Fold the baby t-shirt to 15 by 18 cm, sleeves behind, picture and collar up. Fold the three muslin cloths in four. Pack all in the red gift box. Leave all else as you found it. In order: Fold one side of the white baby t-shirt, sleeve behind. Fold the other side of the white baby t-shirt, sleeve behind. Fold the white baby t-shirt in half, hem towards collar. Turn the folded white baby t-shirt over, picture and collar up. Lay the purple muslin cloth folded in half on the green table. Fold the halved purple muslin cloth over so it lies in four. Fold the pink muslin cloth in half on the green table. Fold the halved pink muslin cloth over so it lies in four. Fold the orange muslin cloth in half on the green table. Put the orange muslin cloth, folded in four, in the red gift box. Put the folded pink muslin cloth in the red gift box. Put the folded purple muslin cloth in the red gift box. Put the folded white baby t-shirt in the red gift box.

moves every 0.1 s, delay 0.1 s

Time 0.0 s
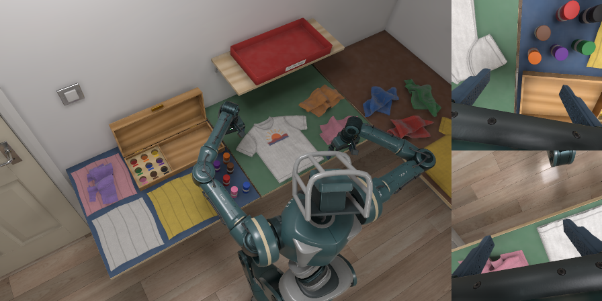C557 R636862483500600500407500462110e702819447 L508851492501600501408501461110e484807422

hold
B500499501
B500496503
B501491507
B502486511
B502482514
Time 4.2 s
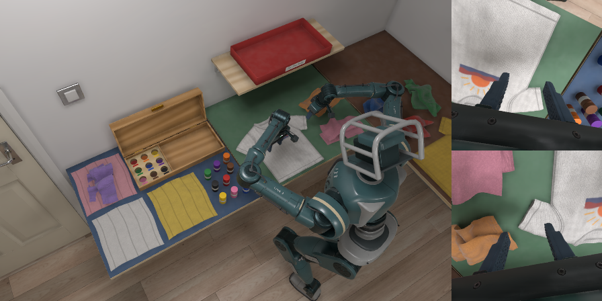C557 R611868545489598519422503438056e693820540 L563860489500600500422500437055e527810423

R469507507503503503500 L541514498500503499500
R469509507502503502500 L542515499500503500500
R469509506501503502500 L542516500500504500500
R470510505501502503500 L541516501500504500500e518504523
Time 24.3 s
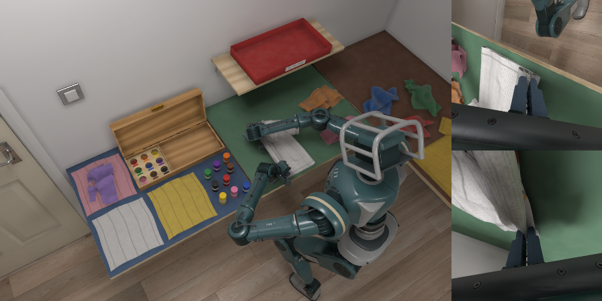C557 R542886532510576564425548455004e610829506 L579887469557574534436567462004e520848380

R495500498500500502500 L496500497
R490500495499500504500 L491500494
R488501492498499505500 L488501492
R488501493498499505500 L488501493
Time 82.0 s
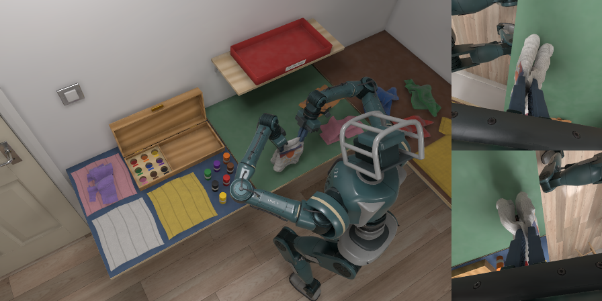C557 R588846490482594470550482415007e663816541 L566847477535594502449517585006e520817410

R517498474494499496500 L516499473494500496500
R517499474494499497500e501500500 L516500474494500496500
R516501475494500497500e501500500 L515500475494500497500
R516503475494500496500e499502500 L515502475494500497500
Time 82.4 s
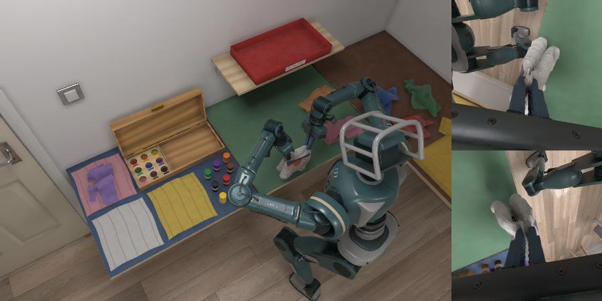C557 R596846477487591461550472418007e663816541 L574846464540591493451528582006e518818405

R516505475494500496500e497504499 L515505475494500496500
R516508475494500496500e497506499 L515508475494500495500
R515509476494500496500 L515509476494500496500
R512508481494500496500 L512508481494501497500
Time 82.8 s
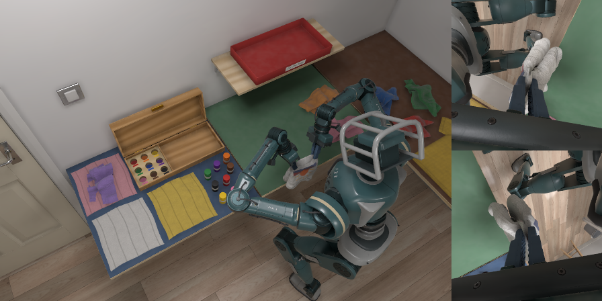C557 R602848467491588454548463420006e662817541 L580848454545588486452537580006e517820401

R509506488496500497500 L508506487496501498500
R505503494 L504503493497500498500
hold
R500500500
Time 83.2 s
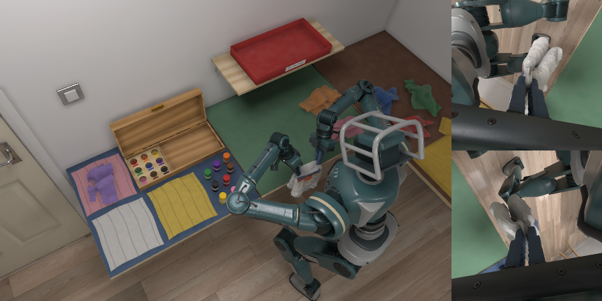C557 R605850462494586450546458422006e661820541 L583851449547586481454542578006e517822399

hold
hold
hold
hold
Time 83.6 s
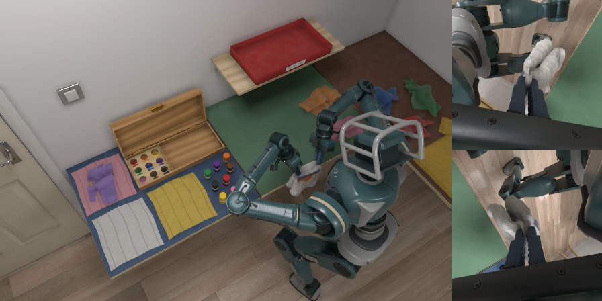C557 R605850462494587450546458422006e661820541 L583851449548586481454543578006e517823399

hold
hold
hold
hold
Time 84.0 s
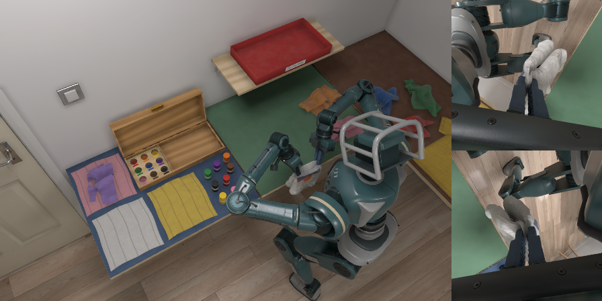C557 R605850462494587450546458422006e661820541 L583851449547586481454543578006e517823399

hold
L500500500500500500500
hold
hold
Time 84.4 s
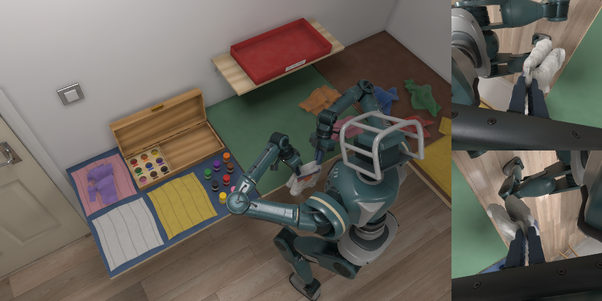C557 R605850462494587450546458422006e661820541 L583851449547586481454542578006e517823399

hold
R500506500499500500500 L499506499
R501512499498500499500 L500513499499500500500
R501518499 L500519499498500499500e500507498
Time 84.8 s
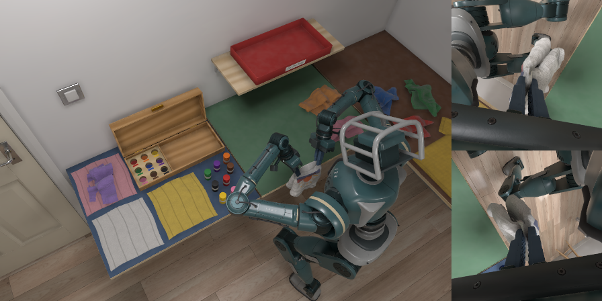C557 R605852462494586450546458422006e662820541 L583852449547586481454542578006e517823399

R500522500498500499500 L500522500498500499500
R500523500498500499500 L500522500498500499500
R500521500498500499500 L500521500498500499500
R501520500498500499500 L500520500498500499500
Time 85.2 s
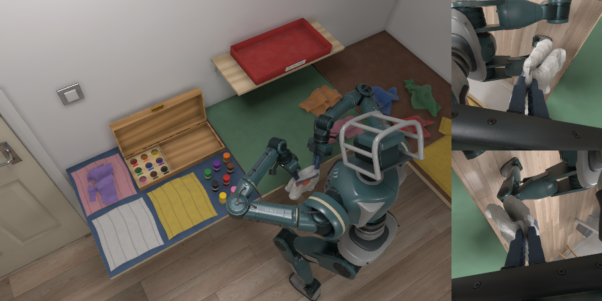C557 R605861462495585447546455423006e663826541 L583861449548585479454545577006e517827398

R500519501498500499500e504508499 L499520500498500499500
R497519505498500498500 L497519504498500499500
R494518509498500498500 L494518509498500499500
R492517514 L492517513498500499500
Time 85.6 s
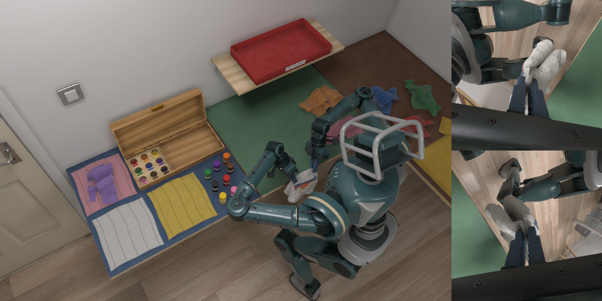C557 R604870463497583445545452425006e665831541 L582870450550583477455548575006e517831398

R490514517499500499500 L490515516498500499500
R490512517 L489512517
R490509517499500500500 L489509517
R489506517 L489507517
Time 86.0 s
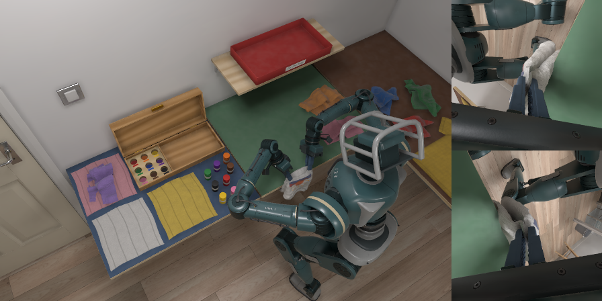C557 R600876470498583444545450426006e666834540 L578876457551582475456550574006e519835402

R489505517 L489505517
R489505518 L489504518
R488504519 L489504519
R488503520 L488504519e504497514
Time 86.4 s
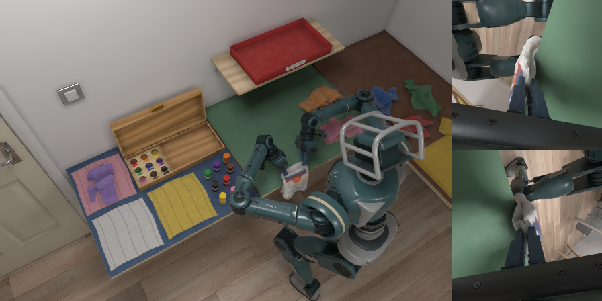C557 R596878477498582443545450426006e666836540 L574878465551582475456550574006e520836407

R488503520 L487503519
R488503520 L487503520
R488503520 L487503520
R487503520 L488503519
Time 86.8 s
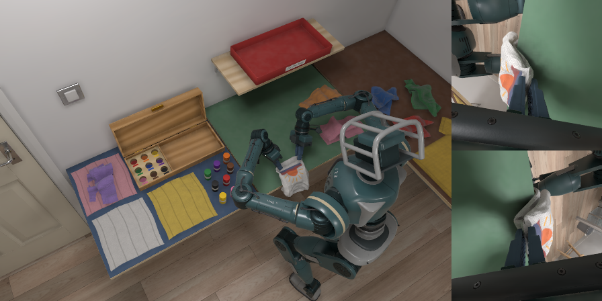C557 R591879486498582443545450426006e665836540 L569880473551582475456550574006e522835413

R488504519 L488503519
R488504519e492498499 L488504519
R488504519501500500500e491497499 L488504519
R488504519e492498499 L488504518
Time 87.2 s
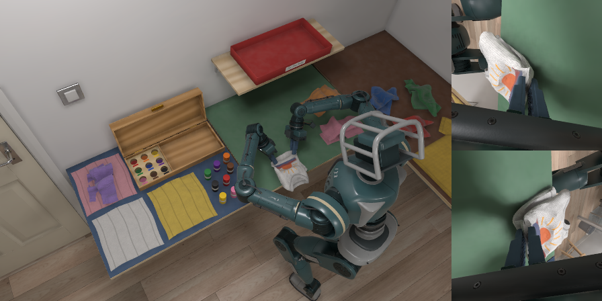C557 R586881494498582443545450426006e662836540 L564881481551582475456550574006e526835420

R488504519 L488504519501500501500
R489504520501500500500 L489504519
R489504519502500501500 L489504519501500501500
R488504519 L488504519502500501500
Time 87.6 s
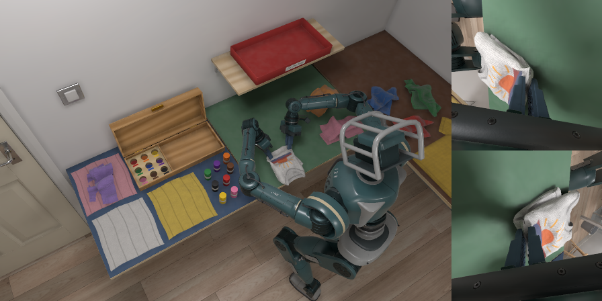C557 R581883503498583444545451425006e658836539 L559883490550583476456549575006e530835427

R488504519501500501500 L488504518
R488504519502500501500 L488504518501500501500
R489504518 L488504518502500501500
R491503514 L491503515
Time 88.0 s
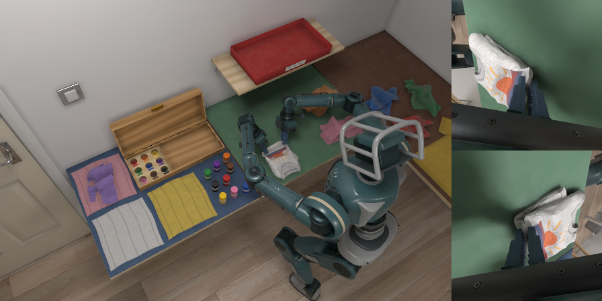C557 R576884511496584446546453424006e654836538 L554884498550584477455547576006e536834435

R494502510501500501500 L493502510501500501500
R497501506 L496501505
R499500502
hold
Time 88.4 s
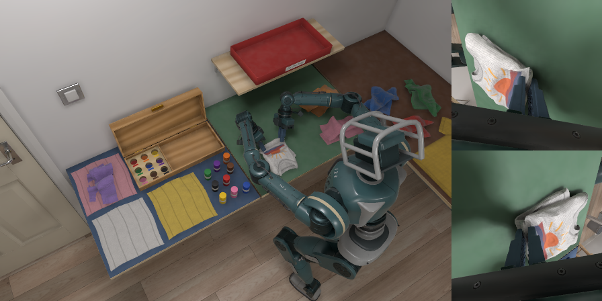C557 R574885514496585447546454424006e652836537 L551885501549585479455545577006e540833440

hold
R500500500500501500518 L500500500500500500518
hold
hold
hold
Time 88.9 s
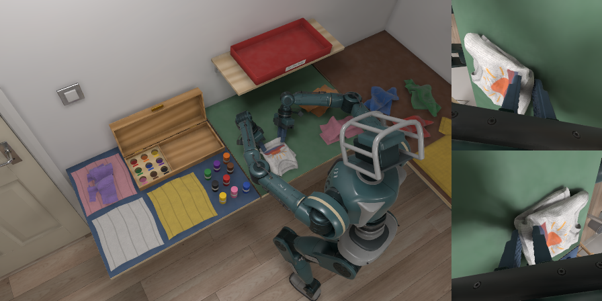C557 R574885514495585447546455423022e652836537 L551885501549585479455545577024e540833440

hold
hold
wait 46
R497500504503500501500 L497500504503500502500
R494499509506500503500 L494499509506500504500
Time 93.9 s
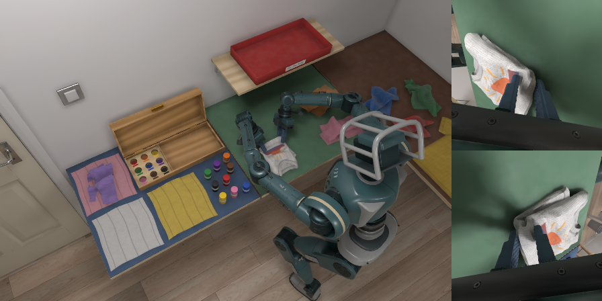C557 R574885515495585447546455423024e652836537 L551885502549585479455545577024e540833440

R492498512509499506500e502490502 L492498513509500506500e494492495
R492496514512499508500 L492497513511500507500
R494492511513500508500 L493493510513499508500
R498488507514501508500 L495489506514500508500
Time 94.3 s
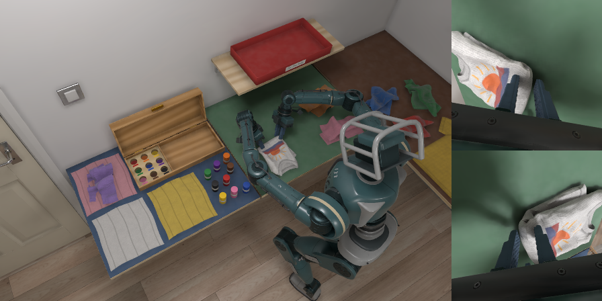C557 R570884520488591460550471418024e653833538 L548884507541591491451530582024e538831438

R501482504513500509500 L495482502514500508500
R503478504511500508500 L494478499512500507500
R505479504508501504500 L494479497507498505500
R506482503504503501500 L494482495503497502500
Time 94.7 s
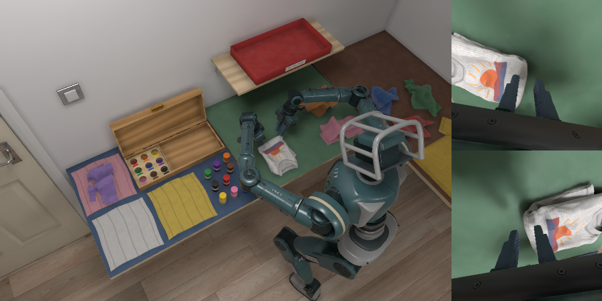C557 R571876522477595478551492414024e659828540 L546876507530595509449508586024e529828428

R508485502502506500500 L494485491501494501500
R510487501501509499500 L494487488500491502500e490489483
R512488501501511499500 L494487486499487502500
R512488501502513499500 L494488485499485502500
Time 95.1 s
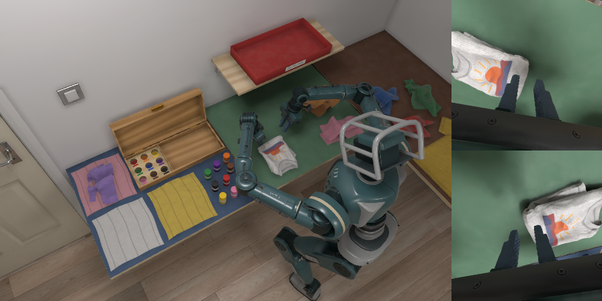C557 R575870523476596483542495409024e663824541 L543870503526595514440505580024e525824422

R513488500502515498500 L493489484499483502500
R513489499502516498500 L493489483499482503500
R513490499502516498500e511490501 L494489482499481503500
R513490499501516498500e510490501 L494489481499481503500
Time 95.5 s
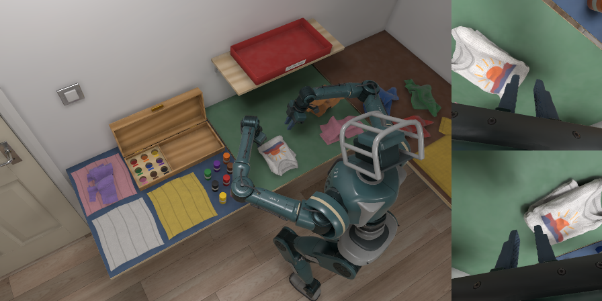C557 R580865523475596492520497402024e668821542 L540865496518596519421503561024e521821413

R512490499501516499500e507489500 L494490482500482502500
R511490498502515499500e506491500 L494491483500482502500
R510490498501514499500 L495490484500483501500
R510490499501513499500 L496490485500485501500
